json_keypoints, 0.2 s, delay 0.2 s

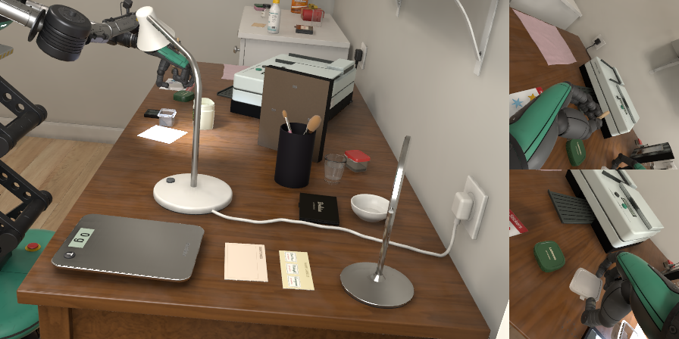R 509 194 58, 0 1 -100, 97 25 0, 24, tips 16 20 107, 17 73 108, 6 45 64, -10 42 58, -22 41 52. L 476 379 142, 71 -70 -3, -68 -71 19, 0, tips 15 -42 124, 23 -53 125, 7 -54 124, -11 -43 56, -22 -42 51. Base. Camera 737 -1382 529, 1 91 -41, 100 3 9
{"right": {"points": [508.8, 192.7, 177.6, 487.6, 188.1, 57.5, 530.5, 199.3, 57.7], "thumb": [16.4, 19.8, 106.6], "index": [17.1, 73.3, 107.6], "middle": [6.3, 44.7, 64.3], "ring": [-10.3, 41.9, 57.7], "little": [-21.8, 41.1, 52.3]}, "left": {"points": [390.1, 463.2, 145.4, 469.0, 372.3, 143.8, 482.7, 386.4, 139.9], "thumb": [14.8, -41.5, 123.9], "index": [23.2, -53.4, 125.2], "middle": [6.6, -53.5, 124.5], "ring": [-10.6, -42.9, 56.2], "little": [-22.1, -41.7, 50.6]}, "base": [0.0, 0.0, 0.000]}

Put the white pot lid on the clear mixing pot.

{"right": {"points": [500.3, 112.6, 185.7, 487.1, 110.5, 65.6, 515.5, 116.7, 65.9], "thumb": [16.5, 22.6, 105.2], "index": [17.6, 69.4, 106.3], "middle": [6.3, 44.8, 64.3], "ring": [-10.5, 42.1, 57.5], "little": [-21.2, 40.3, 52.9]}, "left": {"points": [390.1, 463.2, 145.4, 469.0, 372.2, 143.8, 482.7, 386.3, 140.0], "thumb": [17.2, -57.8, 117.2], "index": [21.6, -45.2, 121.7], "middle": [5.7, -45.6, 120.3], "ring": [-10.8, -43.2, 56.1], "little": [-21.7, -41.7, 50.6]}}
